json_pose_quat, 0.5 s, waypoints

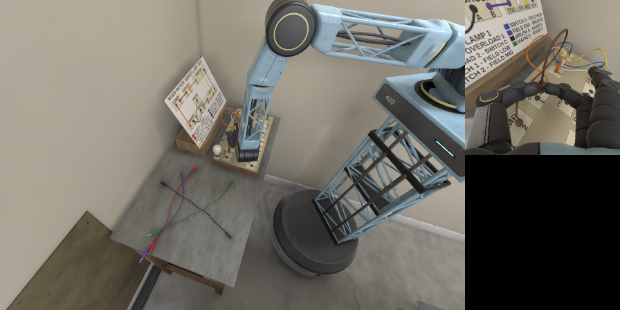R 564 -398 937, -9 -87 -48, -99 4 12, 6, tips 0 -17 157, 30 95 176, 0 12 160, -30 95 177. Base. Camera 820 333 1732, -20 -58 -79, -96 26 6
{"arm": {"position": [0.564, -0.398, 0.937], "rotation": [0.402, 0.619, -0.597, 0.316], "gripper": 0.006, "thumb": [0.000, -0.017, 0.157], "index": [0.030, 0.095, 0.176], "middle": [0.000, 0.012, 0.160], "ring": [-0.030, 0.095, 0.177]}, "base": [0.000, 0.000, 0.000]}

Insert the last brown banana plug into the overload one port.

{"arm": {"position": [0.565, -0.407, 0.905], "rotation": [0.441, 0.568, -0.626, 0.302], "gripper": 0.000, "thumb": [0.000, -0.014, 0.156], "index": [0.030, 0.094, 0.176], "middle": [0.000, 0.005, 0.157], "ring": [-0.030, 0.094, 0.176]}, "base": [-0.001, 0.000, 0.000]}
